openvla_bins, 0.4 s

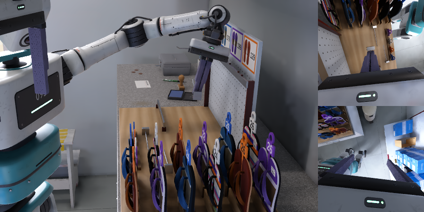R -234 -11 651, -1 93 36, -28 34 -90, 128. L 129 -50 1319, -27 95 16, -96 -25 -13, 3. Base. Camera 1572, 1 -93 -36

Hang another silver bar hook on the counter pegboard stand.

128 128 128 128 128 128 255 151 101 103 133 36 91 0 128 128 128
